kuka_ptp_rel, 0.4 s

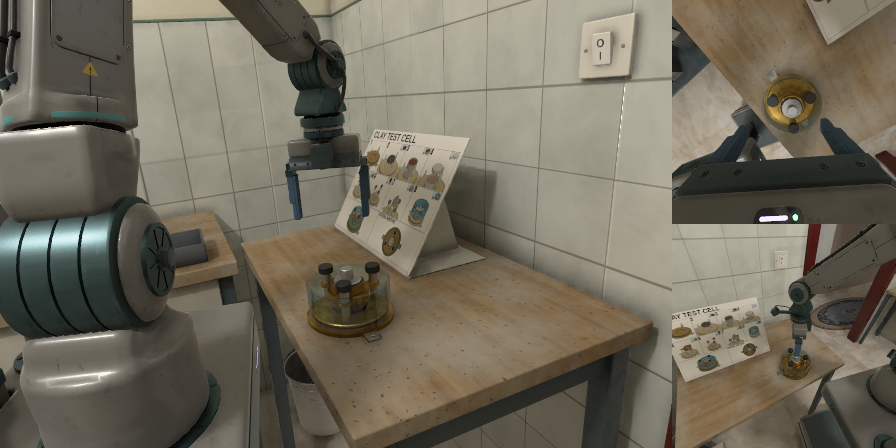R joints -83 12 -38 122 10 49 148, 313 295 189, 0 0 -100, 95 -31 0, 103. Torso joints 548. Base. Camera 225 -374 372, 13 95 -30, 98 -17 -9

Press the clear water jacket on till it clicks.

PTP_REL {A1 -1.01, A2 -0.85, A3 0.31, A4 -0.51, A5 -0.84, A6 1.05, A7 1.91}
